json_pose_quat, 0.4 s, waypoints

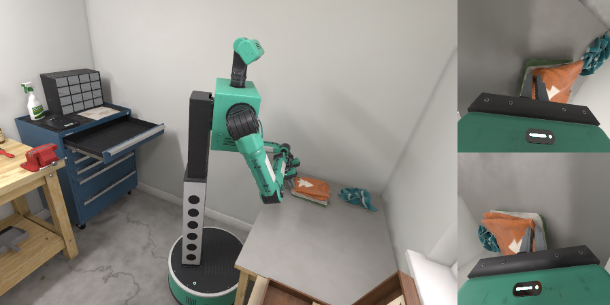R 493 80 864, 52 -21 -82, -76 32 -57, 6. L 551 212 863, 52 -23 -82, 76 -32 57, 8. Base. Camera -45 -1174 1740, 7 88 -47, 99 -3 10
{"right": {"position": [0.493, 0.080, 0.864], "rotation": [0.168, -0.528, 0.796, -0.244], "gripper": 0.006}, "left": {"position": [0.551, 0.212, 0.863], "rotation": [0.250, 0.796, 0.527, 0.160], "gripper": 0.008}, "base": [0.000, 0.000, 0.000]}

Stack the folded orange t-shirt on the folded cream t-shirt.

{"right": {"position": [0.489, 0.082, 0.868], "rotation": [0.161, -0.528, 0.798, -0.243], "gripper": 0.000}, "left": {"position": [0.547, 0.215, 0.864], "rotation": [0.242, 0.798, 0.529, 0.157], "gripper": 0.004}, "base": [0.000, 0.000, 0.001]}
